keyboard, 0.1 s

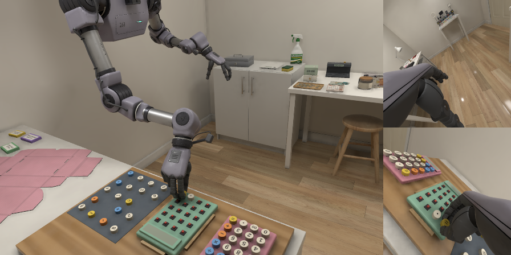R -68 534 682, 0 100 -1, -36 -1 -93, 12, tips 14 33 124, 22 61 125, 5 60 124, -12 43 56, -28 40 51. L 112 386 1452, 0 100 0, -92 0 40, 96, tips 15 12 123, 26 -105 124, 5 -106 125, -16 -106 122, -40 -102 103. Base. Camera 588, -3 42 91, 100 8 0

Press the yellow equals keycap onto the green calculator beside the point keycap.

R> f1 x12 thumb 0 3 -2 index 0 -1 -1 middle 0 -1 -1
